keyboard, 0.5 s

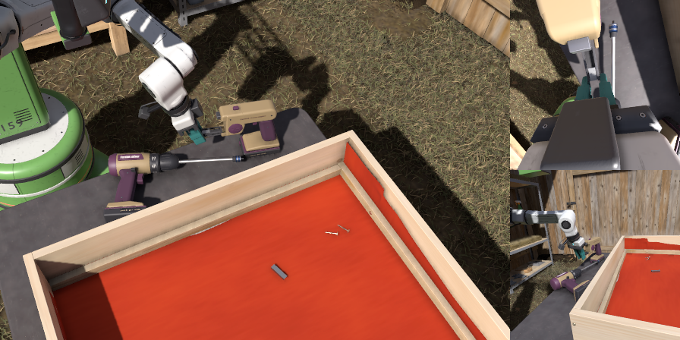R -106 1089 921, 34 94 8, 22 0 -98, 19. Camera 1178, 3 80 60, 100 -4 0

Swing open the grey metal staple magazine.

> r1 z19
